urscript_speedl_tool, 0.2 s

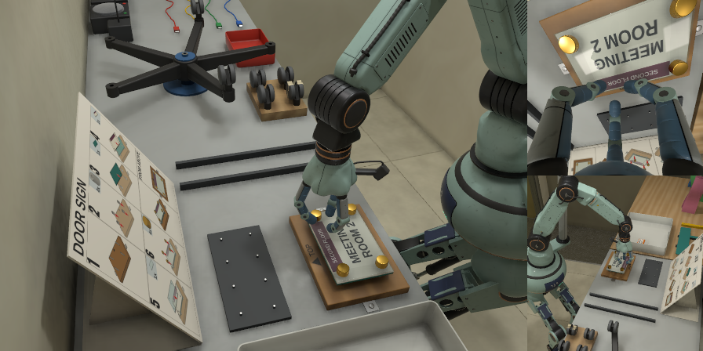R 124 640 651, 0 100 0, -52 0 -85, 29, tips 0 -23 147, 19 11 146, -19 11 146. Base. Camera 724, 1 64 77, 100 -1 0

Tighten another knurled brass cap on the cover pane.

speedl(in_tool([-0.115, -0.117, 0.045, -0.01, 0.00, -0.36]), a=5)
rq_move(200)
set_thumb([0.000, 0.000, 0.000])
set_index([0.000, 0.000, 0.000])
set_middle([0.000, 0.000, 0.000])
set_base([0.000, 0.000, 0.00])
